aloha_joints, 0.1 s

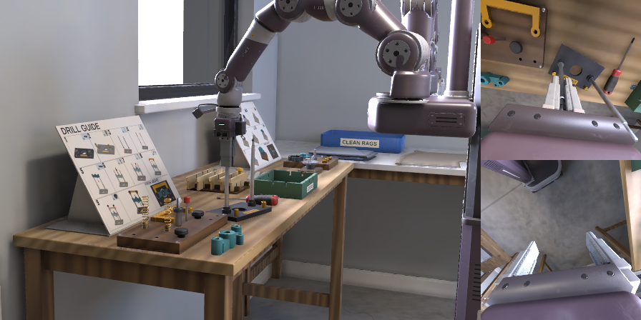R joints 92 0 24 123 0 33 13, 51 -462 306, 0 0 -100, 96 -27 0, 94. L joints -9 46 27 71 0 36 -171, 521 114 155, 1 0 -100, 0 -100 0, 11. Torso joints 871. Base. Camera -83 1644 407, 34 -93 -15, -94 -35 2
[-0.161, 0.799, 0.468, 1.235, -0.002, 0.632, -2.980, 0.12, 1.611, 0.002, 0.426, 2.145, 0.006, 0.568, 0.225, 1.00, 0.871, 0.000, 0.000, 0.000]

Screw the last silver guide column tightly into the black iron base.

[-0.161, 0.803, 0.467, 1.232, -0.003, 0.634, -2.979, 0.28, 1.610, 0.002, 0.426, 2.145, 0.006, 0.569, 0.226, 1.00, 0.871, 0.000, 0.000, 0.000]
